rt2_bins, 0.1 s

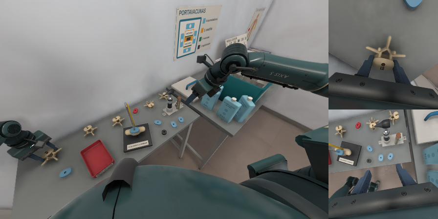R 425 -253 255, 38 19 -91, 44 -90 -1, 66. L 479 460 26, 1 1 -100, -75 66 0, 50. Base. Camera 107 -23 564, 67 -20 -72, -29 -96 0

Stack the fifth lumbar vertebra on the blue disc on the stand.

0 128 128 128 128 128 128 102 122 126 135 127 126 142 150 128 128 128
